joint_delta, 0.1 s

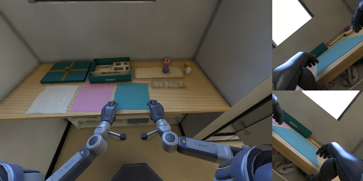R joints 72 48 -138 117 -49 -61 95, 446 -111 854, 62 8 -78, 77 10 63, 61, tips 15 9 124, 21 84 125, 4 85 125, -13 86 121, -28 87 109. L joints 106 30 -146 115 -51 -38 72, 451 107 852, 62 -8 -78, -77 11 -63, 71, tips 15 -4 124, 21 -90 125, 4 -90 125, -13 -90 122, -28 -92 108. Torso joints 554. Base. Camera 110 -4 1414, 67 -4 -74, -5 -100 0

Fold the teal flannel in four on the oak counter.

R503490485467461509538501t500500500i500500500m500500500r500500500l500500500 L472512503469441502583501t500500500i500500500m500501500r500500500l500500500 B500500500
